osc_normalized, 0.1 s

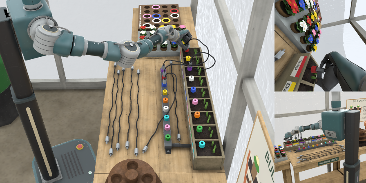R 809 -39 124, 56 -32 -77, 58 81 8, 5, tips 18 32 107, 19 60 107, 7 44 68, -10 42 59, -22 40 54. Base. Camera -40 -1353 1192, 28 69 -67, 92 -40 -3

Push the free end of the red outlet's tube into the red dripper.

[0.000, 0.000, 0.000, 0.000, 0.000, 0.000, 0.66, 0.000, 0.000, 0.000, 0.000, 0.000, 0.000, 0.000, 0.000, 0.000, 0.000, 0.000, 0.000, 0.000, 0.000, 0.000, 0.000, 0.000, 0.000]
